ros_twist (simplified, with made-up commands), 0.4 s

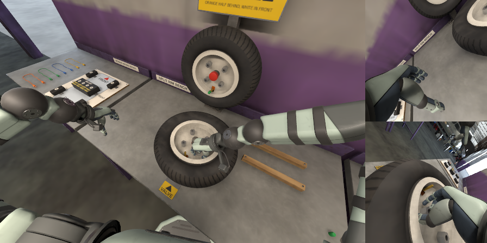R 401 -10 106, 1 -1 -100, 25 97 -1, 14, tips 12 21 104, 13 58 105, 6 37 62, -9 34 55. L 430 363 198, 0 1 -100, -100 6 0, 70, tips 13 2 105, 18 -81 105, 3 -81 105, -10 -81 102. Base. Camera 129 15 636, 64 10 -76, 16 -99 0

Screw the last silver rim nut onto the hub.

right_twist: {linear: {x: 0.048, y: 0.013, z: -0.001}, angular: {x: 0.00, y: 0.00, z: 0.00}}
right_gripper: {position: 0.015}
right_thumb: {thumb_x: -0.003, thumb_y: -0.001, thumb_z: 0.002}
right_index: {index_x: 0.000, index_y: 0.000, index_z: 0.000}
right_middle: {middle_x: 0.000, middle_y: 0.000, middle_z: 0.000}
right_ring: {ring_x: 0.000, ring_y: 0.000, ring_z: 0.000}
left_twist: {linear: {x: 0.003, y: 0.000, z: -0.002}, angular: {x: 0.00, y: 0.00, z: 0.00}}
left_gripper: {position: 0.070}
left_thumb: {thumb_x: 0.000, thumb_y: 0.000, thumb_z: 0.000}
left_index: {index_x: 0.000, index_y: 0.000, index_z: 0.000}
left_middle: {middle_x: 0.000, middle_y: 0.000, middle_z: 0.000}
left_ring: {ring_x: 0.000, ring_y: 0.000, ring_z: 0.000}
cmd_vel: {linear: {x: -0.001, y: 0.001}, angular: {z: 0.004}}
